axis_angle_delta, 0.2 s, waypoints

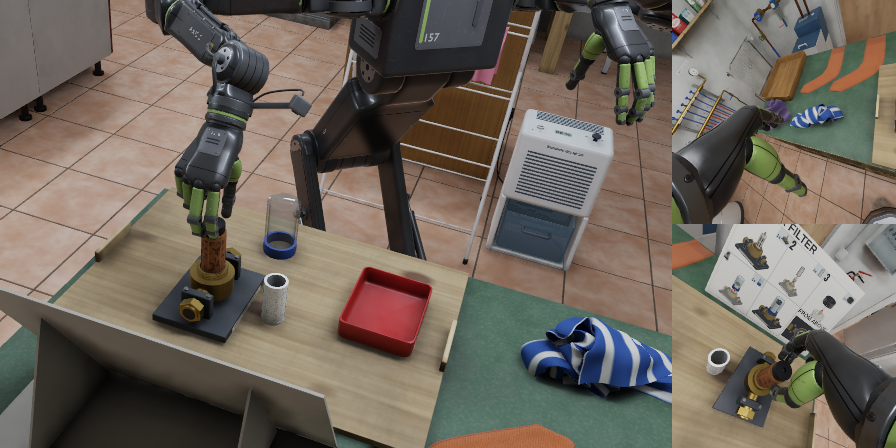R 398 -573 168, 2 3 -100, 72 -70 0, 42, tips 15 18 124, 23 75 125, 6 75 125, -10 40 66, -22 39 59. L 505 -11 363, 0 0 -100, -100 0 0, 96, tips 15 12 123, 21 -106 124, 4 -106 125, -13 -107 122, -28 -104 102. Base. Camera 1204 -846 777, -71 41 -57, 42 90 12

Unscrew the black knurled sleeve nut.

right position: 0.1 -0.1 -0.2; rotation: 0.02 0.04 -1.00 26.0; gripper: 4.2; thumb: 0.0 0.0 0.0; index: 0.0 0.1 0.0; middle: 0.0 0.0 0.0; ring: 0.0 0.0 0.0; little: 0.0 0.0 0.0
left position: 0.0 0.0 0.0
base: 0.0 0.0 0.0
